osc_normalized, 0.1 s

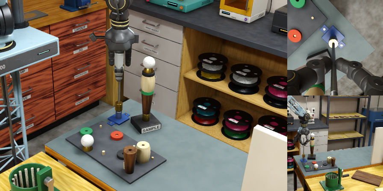R 592 150 1075, -1 2 -100, -65 76 2, 2, tips 0 -16 176, 30 94 176, 0 9 178, -30 94 176. Base. Camera 1508 -875 1760, -54 69 -49, 77 63 4

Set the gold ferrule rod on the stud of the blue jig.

[0.004, 0.000, -0.002, 0.004, 0.004, -0.241, 1.00, 0.000, 0.000, 0.000, 0.000, 0.000, 0.000, 0.000, 0.000, 0.000, 0.000, 0.000, 0.000, 0.000, 0.000, 0.000]
